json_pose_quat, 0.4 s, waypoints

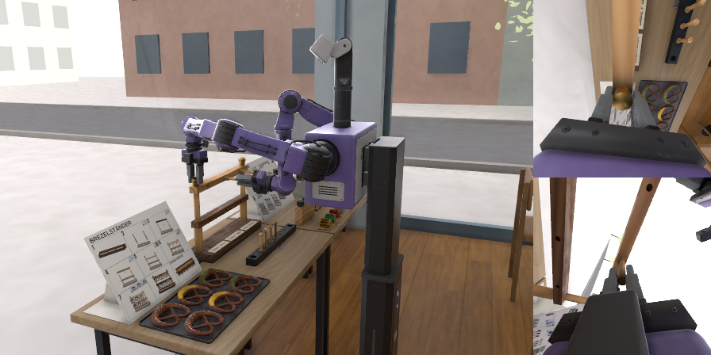R 524 -132 293, 100 0 1, -1 50 87, 17. L 618 65 331, 0 0 -100, -99 14 0, 33. Base. Camera -391 1602 792, 40 -88 -24, -91 -41 -1
{"right": {"position": [0.524, -0.132, 0.293], "rotation": [0.614, 0.353, 0.610, 0.355], "gripper": 0.017}, "left": {"position": [0.618, 0.065, 0.331], "rotation": [0.001, -0.655, 0.756, 0.000], "gripper": 0.033}, "base": [0.000, 0.000, 0.000]}

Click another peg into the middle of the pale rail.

{"right": {"position": [0.552, -0.133, 0.292], "rotation": [0.614, 0.353, 0.611, 0.355], "gripper": 0.000}, "left": {"position": [0.618, 0.064, 0.330], "rotation": [0.001, -0.655, 0.756, -0.001], "gripper": 0.000}}
